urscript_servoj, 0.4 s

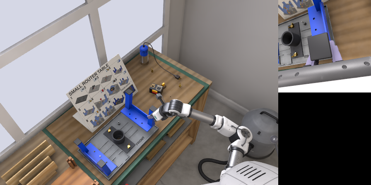R joints 40 85 -72 110 -101 73 32, 778 204 154, 40 47 -79, 63 -76 -14, 28. Torso joints 614. Base. Camera -31 346 1392, 62 -6 -78, -14 -99 -4
servoj([0.7020, 1.4784, -1.2514, 1.9241, -1.7666, 1.2752, 0.5621])
rq_move(191)
set_torso([0.614])
set_base([0.000, 0.000, 0.0000])

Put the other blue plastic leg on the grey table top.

servoj([0.7074, 1.4563, -1.2767, 1.9322, -1.7877, 1.2563, 0.5530])
rq_move(254)
